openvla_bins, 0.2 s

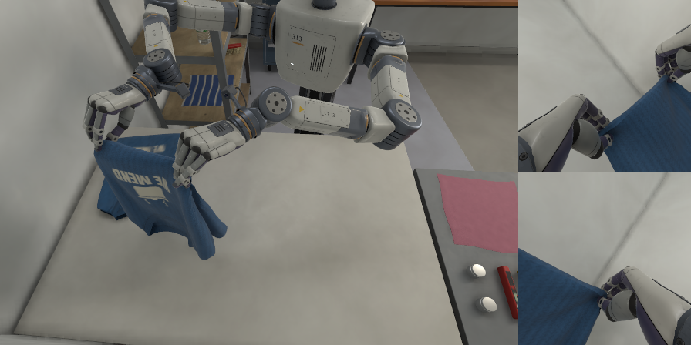R -339 -64 566, -38 89 23, -44 4 -90, 0, tips 19 47 121, 22 63 128, 3 51 124, -12 48 122, -28 49 109. L -153 3 501, -56 77 30, 54 6 84, 2, tips 14 -30 123, 21 -48 125, 2 -48 126, -12 -47 121, -28 -87 110. Base. Camera 1641, -2 -54 -84

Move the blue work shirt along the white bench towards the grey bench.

99 130 126 119 118 124 0 128 128 128 128 128 128 128 128 128 128 128 128 128 128 128 105 119 134 121 116 125 0 128 128 128 128 128 128 128 128 128 128 128 128 128 128 128 128 128 128
